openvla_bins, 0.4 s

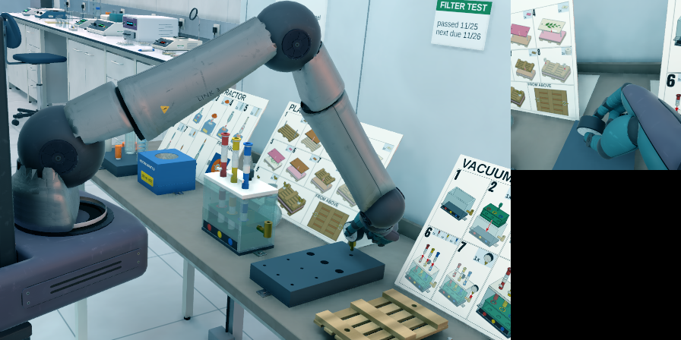R 210 128 1235, -46 45 77, 82 -11 56, 5, tips 15 32 124, 17 59 125, 6 44 68, -9 40 60, -21 40 54. Base. Camera 1340, 7 -95 -29

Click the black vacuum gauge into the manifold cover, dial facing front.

78 90 127 128 128 128 0 128 128 128 128 128 128 128 128 125 127 129 127 128 129 126 128 128 128
